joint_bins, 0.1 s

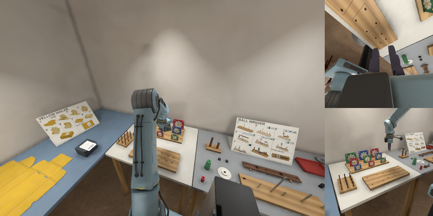R joints 64 36 -16 98 -6 59 -74, 188 -499 242, -3 5 -100, -44 -90 -3, 20. Torso joints 584. Base. Camera -29 99 817, 30 -82 -50, -94 -34 0

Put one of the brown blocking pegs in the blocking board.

113 134 122 124 131 128 156 72 128 128 128 128
